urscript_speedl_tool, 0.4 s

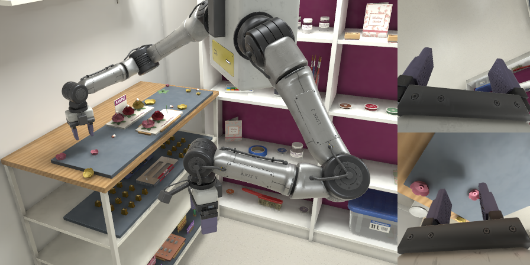R -477 653 1329, 1 100 0, 86 -1 51, 48. L -12 630 781, 0 100 0, -27 0 96, 94. Base. Camera 742, -2 45 89, 100 4 0

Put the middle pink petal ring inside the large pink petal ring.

speedl(in_tool([-0.022, -0.199, 0.050, 0.01, 0.02, 0.22]), a=5) # right
rq_move(125) # right
speedl(in_tool([0.000, 0.000, 0.000, 0.00, 0.00, 0.00]), a=5) # left
rq_move(0) # left
set_base([0.000, 0.000, 0.000])
